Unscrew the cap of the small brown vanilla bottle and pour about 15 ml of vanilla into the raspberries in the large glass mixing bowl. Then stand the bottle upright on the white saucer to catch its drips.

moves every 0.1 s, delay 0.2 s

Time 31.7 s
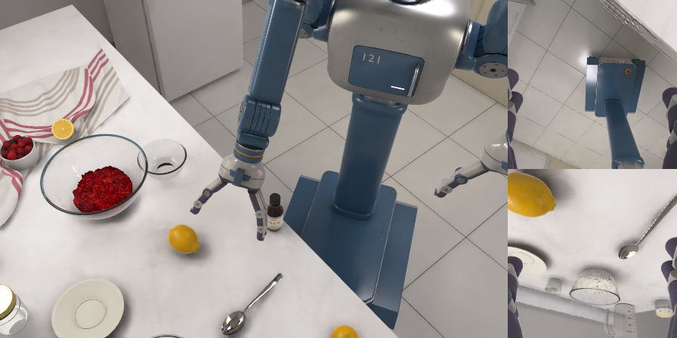C550 R490712391475585453595513472126t500425646i512574647m488574647e528598470 L598662367500600500406500534126t500575645i512426647m488426647e627590448

R528512506487488497500
R528508508489489496500
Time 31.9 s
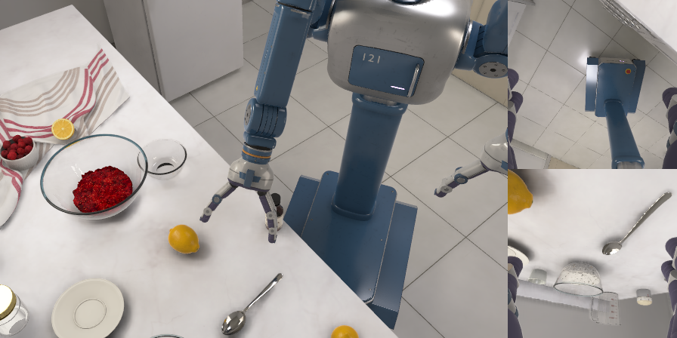C550 R496715391481580443598509480126t500425646i512574647m488574647e530600469 L598662368500600500406500534126t500575645i512426647m488426647e627590448

R527505509491490495500
R525503509492492495500
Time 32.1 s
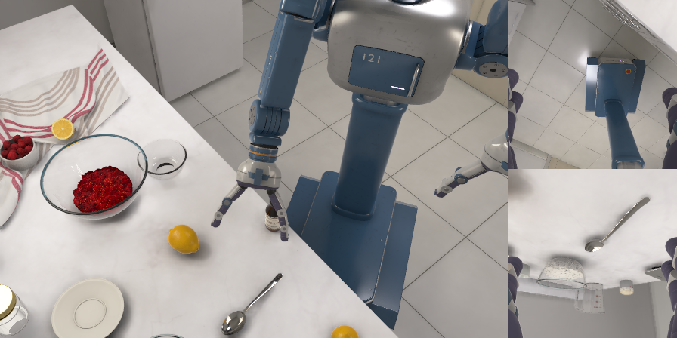C550 R502717392487575435599506487126t500425646i512574647m488574647e532601467 L598662367500600500406500534126t500575645i512426647m488426647e627590448

R520502508494494496500
R515501506496495497500
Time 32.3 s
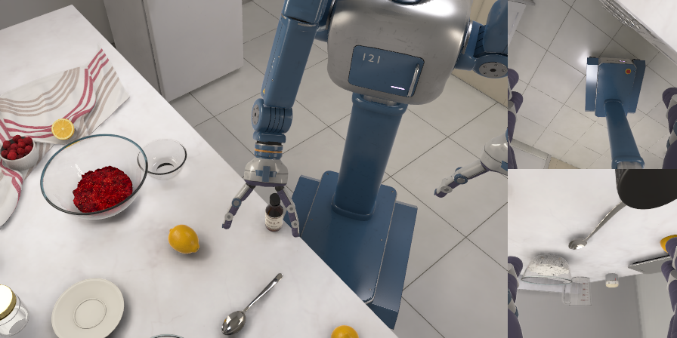C550 R507718394494571430600502493126t500425646i512574647m488574647e533602466 L598662368500600500406500534126t500575645i512426647m488426647e627590448

R508500504498497498500
R504499503
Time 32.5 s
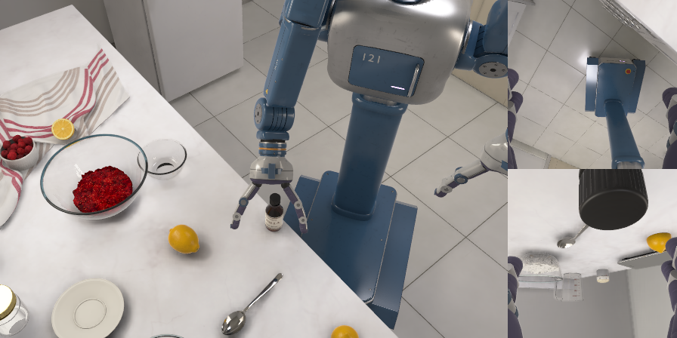C550 R510718395498569428600500496126t500425646i512574647m488574647e534602465 L598662368500600500406500534126t500575645i512426647m488426647e627590448

hold
hold
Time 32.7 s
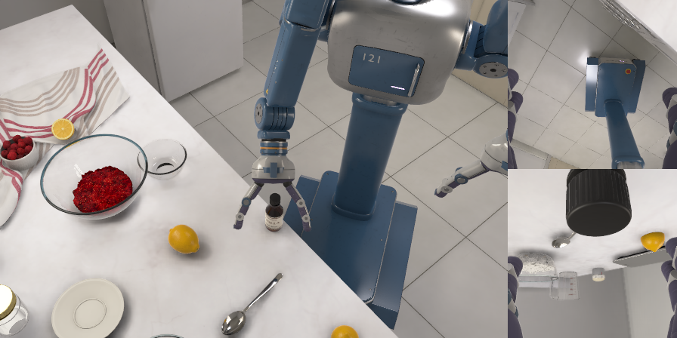C550 R511718395499569427600499497126t500425646i512574647m488574647e533602465 L598662367500600500406500534126t500575645i512426647m488426647e627590448

hold
hold
hold
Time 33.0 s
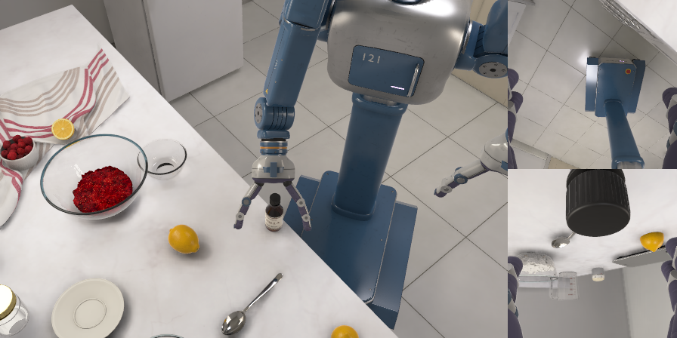C550 R511718396499569427600499497126t500425646i512574647m488574647e533602465 L598662368500600500406500534126t500575645i512426647m488426647e627590448

R503498502
hold
hold
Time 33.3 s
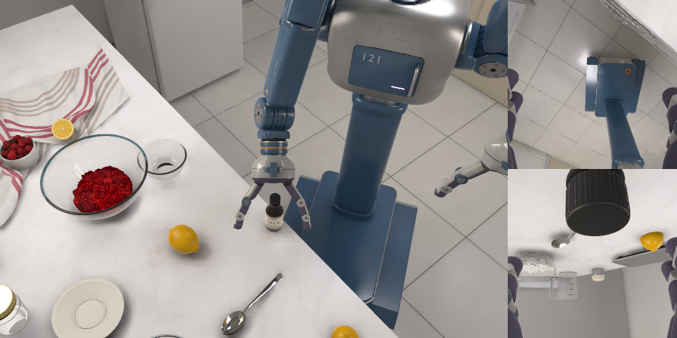C550 R511718396499569427600499497126t500425646i512574647m488574647e534602465 L598662367500600500406500534126t500575645i512426647m488426647e627590448

hold
hold
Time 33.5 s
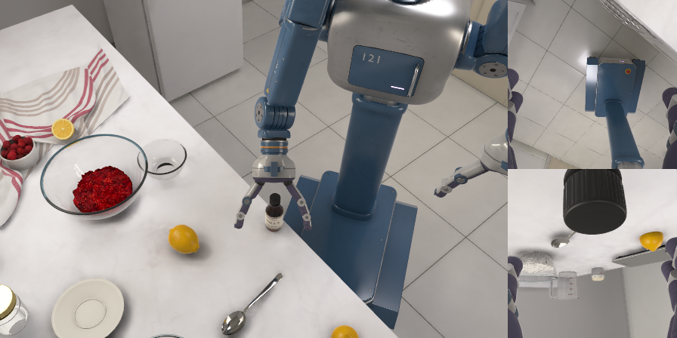C550 R511718396499569427600499497126t500425646i512574647m488574647e534602466 L598662368500600500406500534126t500575645i512426647m488426647e627590448

R502502505499499499500t500505500i500494500m500494500 L500499502500508500500t500495500i500506500m500506500
R503504509497497499500t500512500i500488500m500488500 L500499502500518500500t500488500i500512500m500512500
R504509516496495499500t500511500i500489500m500489500 L500499503500528500500t500488500i500512500m500512500
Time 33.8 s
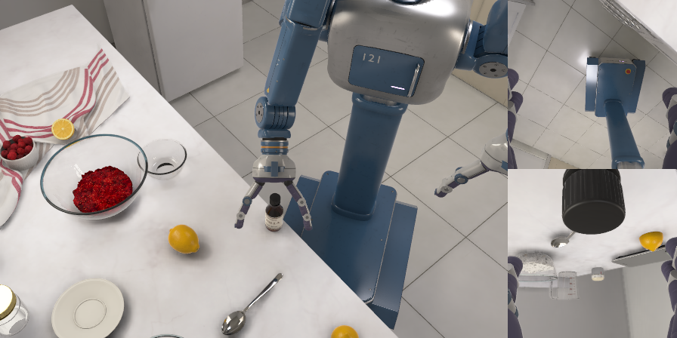C550 R511718396499569427600499498126t500425646i512573647m488573647e533602465 L598662367500600500406500535126t500575645i512426647m488426647e627590448

R505514522494493500500t500510499i500490499m500490499 L501499503500537500500t500490500i500511500m500511500
R504519526492493500500t500507500i500489500m500489500 L501499502500546500500t500493500i500511500m500511500
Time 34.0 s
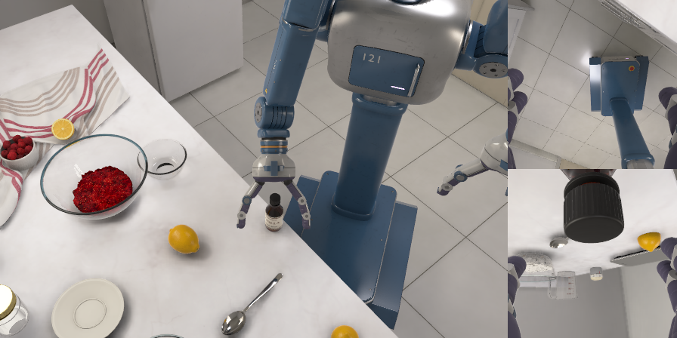C550 R512719398502567426600498500114t500434646i512565647m488565647e528603465 L598662367500600500414500550114t500567646i512435647m488435647e627590448

R503523526491493500500t500506500i500489500m500489500 L500499502500552501500t500495500i500511500m500511500
R501524523491494500500t500506500i500488500m500488500 L500499502500555501500t500495500i500511500m500511500
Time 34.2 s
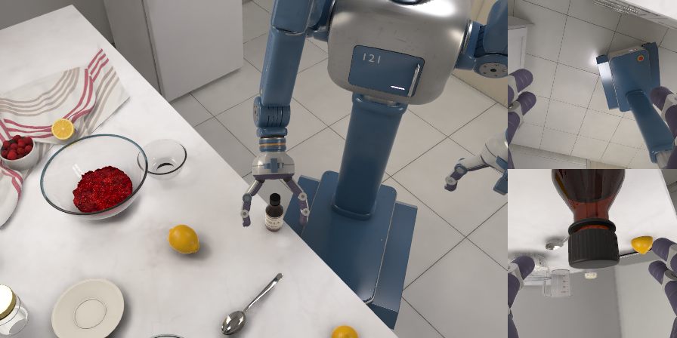C550 R513723403505563423600498506103t500439646i512559647m488559647e517607463 L598662368500600500432500574102t500561646i512441647m488441647e627590448

R499522519492496500500t500506500i500489500m500489500 L500499502500556500500t500494500i500511500m500511500
R498517517494497500500t500507500i500489500m500489500 L501499502499555500500t500492500i500511500m500511500
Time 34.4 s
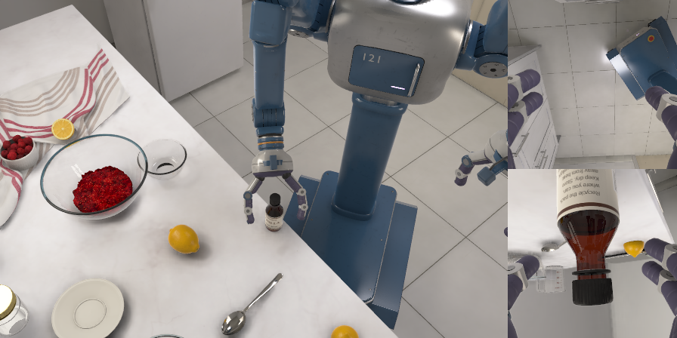C550 R513728408509558419599499511092t500443646i512552647m488552647e503615461 L598662368500600501466499594092t500558646i512448647m488448647e627590448

R499511515495498500500t500508500i500495500m500495500 L502499503500556500500t500491500i500510500m500510500
R499506512496499500500t500509500i500495500m500495500 L502498503500556500500t500491500i500505500m500505500
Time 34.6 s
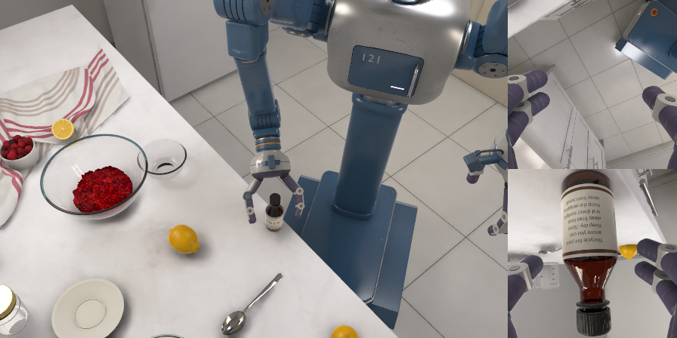C550 R513732411511554416599499513081t500447646i512545647m488545647e492622461 L597662367500600500507500600082t500554646i512455647m488455647e627590448

R500504509t500509500i500496500m500496500 L501499502500554500500t500491500i500503500m500503500
R500502505t500509500 L501499502500543501500t500491500
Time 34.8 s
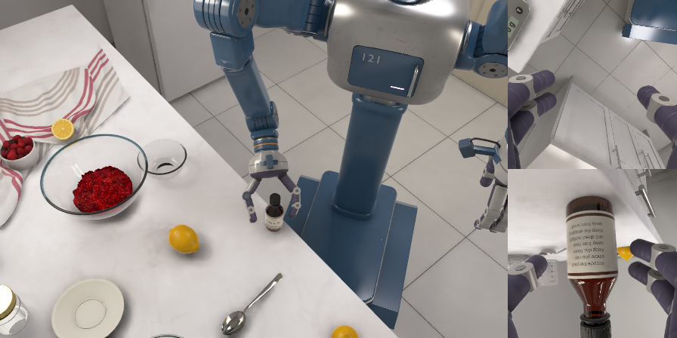C550 R512734414512551415599500514073t500452646i512541647m488541647e487627462 L598662368500600501547499588070t500548646i512461647m488461647e627590448

Rt500504499i500493499m500493499 L501499502500532500500t500499499i500504499m500504499
Rt500503500i500499500m500499500 L501499502500517500500t500491498i500510498m500510498
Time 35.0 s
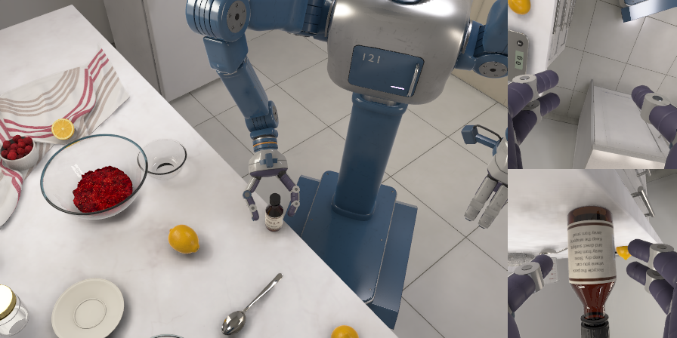C550 R512735415512550414599500514065t500457646i512539647m488539647e486628463 L598662368500600500576500565064t500543646i512462647m488462647e627590448

Rt500508499i500494499m500494499 L501499502t500496499i500503499m500503499
Rt500502500i500502500m500502500 Lt500498500i500497500m500497500
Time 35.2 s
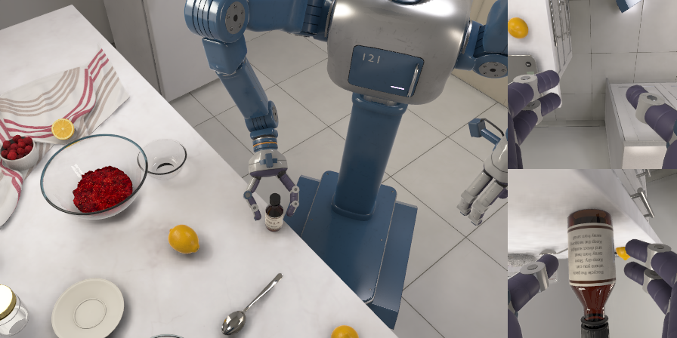C550 R512735415512550414599500514058t500460645i512535646m488535646e486628463 L598662368500600500587500549059t500541646i512464646m488464646e627590448

L501499502500500500500t500502501i500495501m500495501
Rt500497500
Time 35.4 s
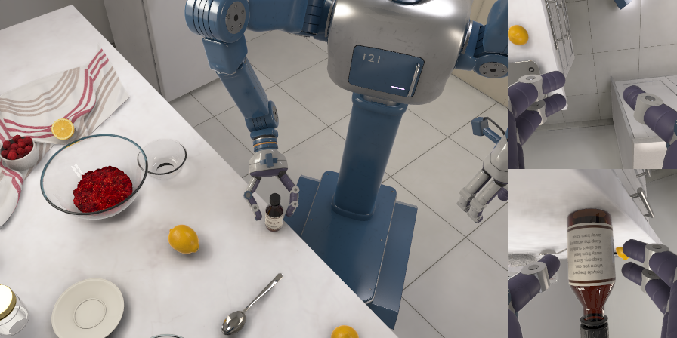C550 R512735415512550414599500514053t500464645i512534646m488534646e486628463 L598662368500600501588500547051t500536645i512468646m488468646e627590448

hold
hold
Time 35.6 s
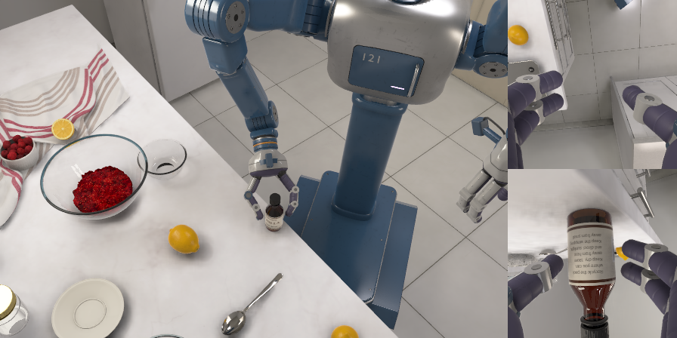C550 R512735415512550414599500514057t500463645i512536646m488536646e486628463 L598662367500600501588500547057t500538646i512464646m488464646e627590448

R499500503 L501499504
L501498504
R499500504 L501498504
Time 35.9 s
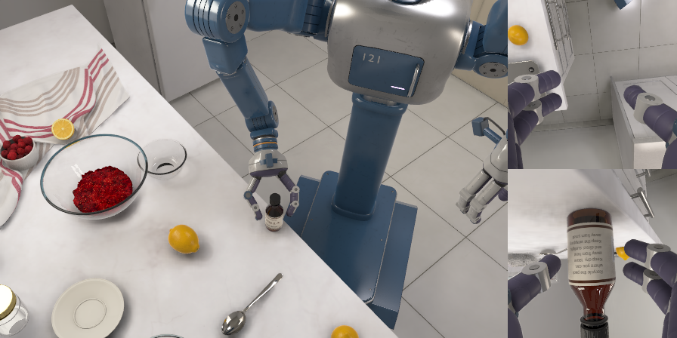C550 R512735415512550414599500514058t500462645i512537646m488537646e485628463 L598662368500600501588500547058t500538646i512463646m488463646e627590448

R499500503
hold
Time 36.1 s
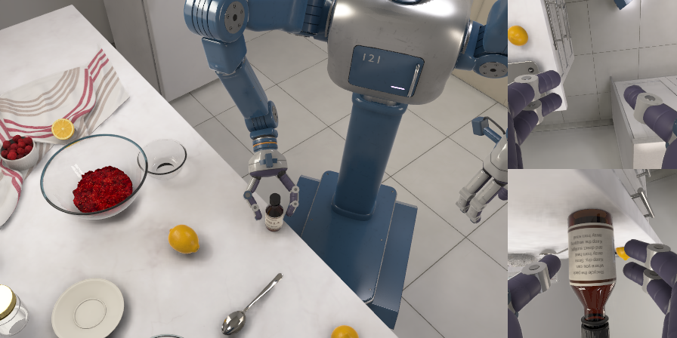C550 R512735415512550414599500514058t500462645i512537646m488537646e485628463 L598662368500600501588500547058t500538646i512463646m488463646e627590448

hold
R500498503t500505500i500495500m500495500 L501499502500508500500
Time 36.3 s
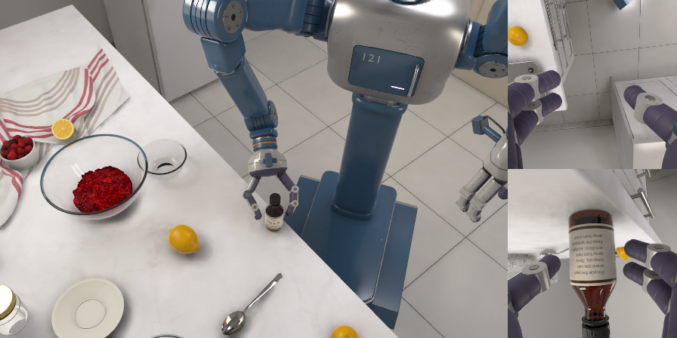C550 R512735415512550414599500514058t500462645i512537646m488537646e485628463 L598662368500600501588500547058t500538646i512463646m488463646e627590449

L501499502500518500500
R499498503t500505500i500495500m500495500 L501499502499528501500
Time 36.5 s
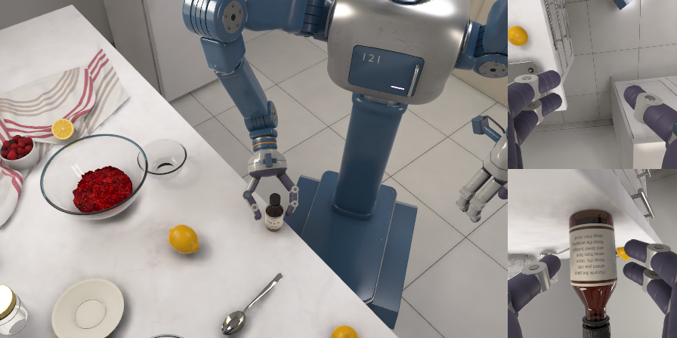C550 R512735415512550414599500514058t500462645i512537646m488537646e484628464 L598662368500600501589500546058t500538646i512463646m488463646e627590449

Rt500505500i500495500m500495500 L501499502499537501500
Rt500505500i500495500m500495500 L501499502500545500500
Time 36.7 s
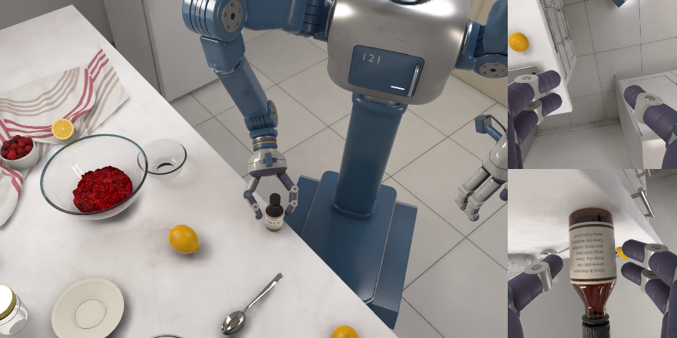C550 R512735415512550414599500514051t500466645i512533646m488533646e484628464 L598662368500600501595500531058t500538646i512463646m488463646e627590449

Rt500505500i500495500m500495500 L501499502500552500500
Rt500505500i500495500m500495500 L501499502500554500500
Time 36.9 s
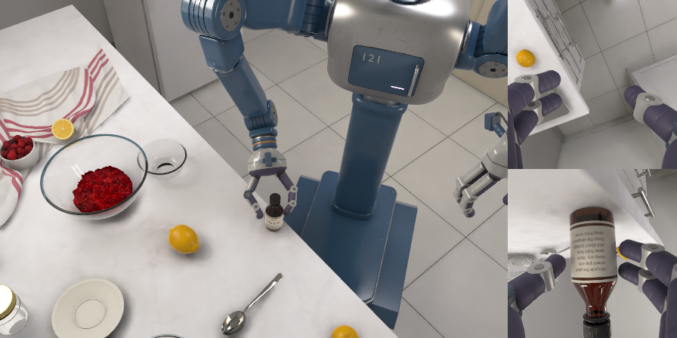C550 R512735415512550414599500514045t500468645i512531646m488531646e484628465 L598662368499600500600501501058t500538646i512463646m488463646e627590449

Rt500505500i500495500m500495500 L501499502500552501500
Rt500499500i500499500m500501500 L500499503500544501500
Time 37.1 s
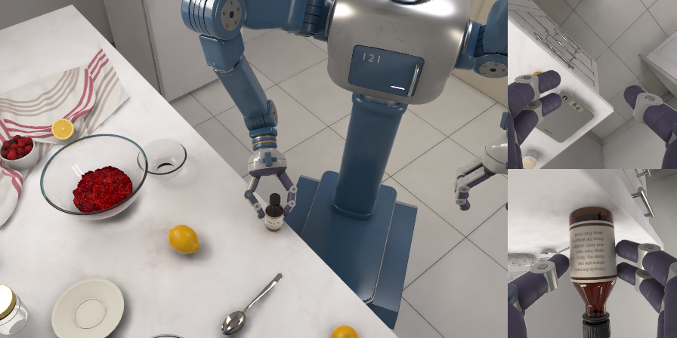C550 R512735415512550414599500514040t500471645i512528646m488528646e484628465 L598662368500600501593501463058t500538646i512463646m488463646e627590448

Rt500510497i500493498m500493498 L501499503500532500500
Rt500520493i500486496m500485496 L501499502500518500500
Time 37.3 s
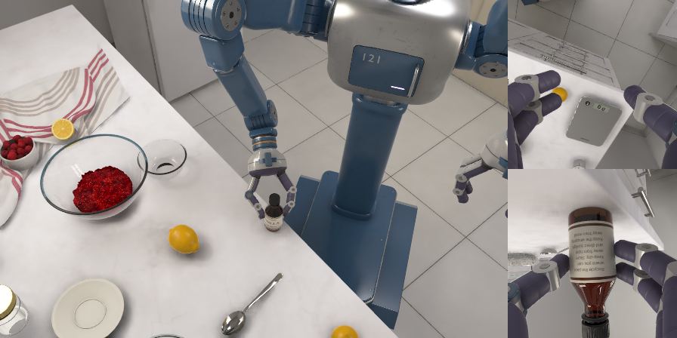C550 R512735415512550414599500514038t500472646i512526647m488527647e484628465 L598662368499600501573501431058t500538646i512463646m488463646e628590448

Rt500528489i500480493m500479493
Rt500526490
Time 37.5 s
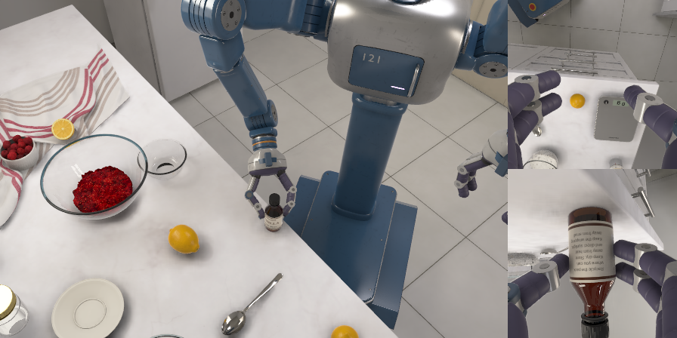C550 R512735415512550414599500514037t500473645i512526646m488527646e484628464 L598662368500600501558501418058t500538646i512463646m488463646e627590448

Ri500479493m500478493
R500499502 L500499502
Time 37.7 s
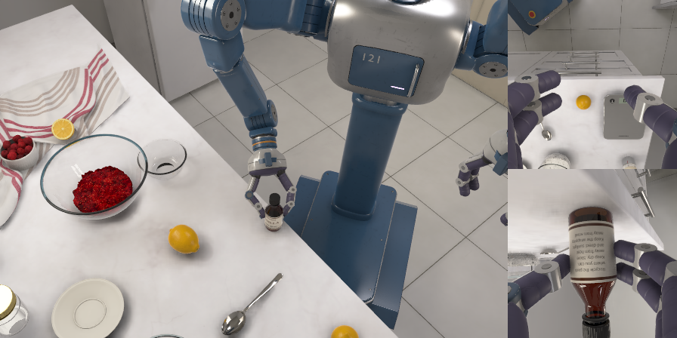C550 R512735415512550414599500514035t500474645i512526646m488526646e484628464 L598662368499600501556501417058t500538646i512463646m488463646e628590448

R501495499500499501500 L496501501500500501500
R502489494501497502500 L490504500500502502500
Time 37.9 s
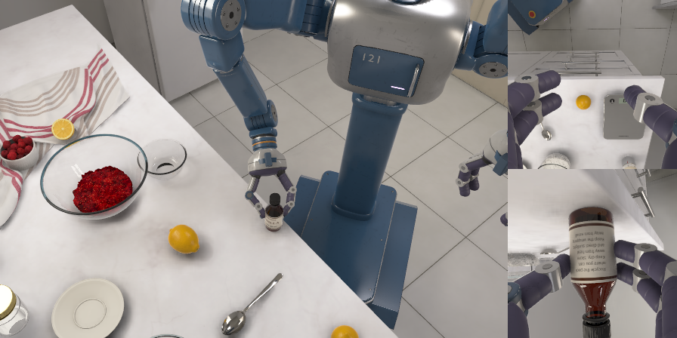C550 R512735415512550414599500514035t500474645i512526646m488526646e484628464 L598662368499600501556501417058t500538646i512463646m488463646e627590448

R503481486503494504500 L480509498500504504500
R503476476505492506500 L471514497501505505500
